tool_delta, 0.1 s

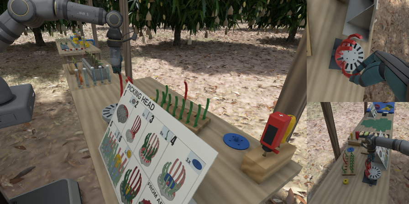R -158 227 747, -3 83 56, -14 55 -82, 0, tips 13 31 105, 14 46 106, 5 37 57. Base. Camera 479, 0 46 89, 100 0 0

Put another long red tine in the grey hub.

R500502504t501505499i501494498m500500500
